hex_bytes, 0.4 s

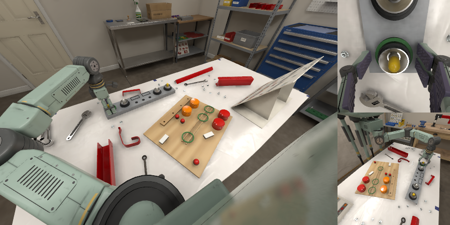R -340 460 459, 0 100 0, 53 0 -85, 72. Base. Head -29 48. Camera 504, 0 74 67, 100 0 0

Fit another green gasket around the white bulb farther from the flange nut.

85B8855BE800800800659800800800800800
